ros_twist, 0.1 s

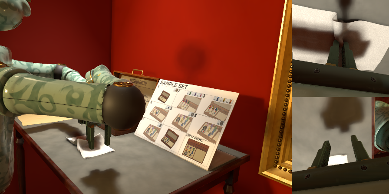R 389 -199 898, 0 0 -100, -100 -9 0, 46. L 446 23 821, 0 0 -100, 0 -100 0, 9. Base. Camera 86 -869 1200, 57 80 -19, 82 -57 5

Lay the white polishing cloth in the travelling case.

right_twist: {linear: {x: 0.000, y: 0.000, z: 0.000}, angular: {x: 0.00, y: 0.00, z: 0.00}}
right_gripper: {position: 0.046}
left_twist: {linear: {x: -0.001, y: -0.002, z: 0.120}, angular: {x: 0.00, y: 0.00, z: 0.00}}
left_gripper: {position: 0.005}
cmd_vel: {linear: {x: 0.000, y: 0.000}, angular: {z: 0.00}}
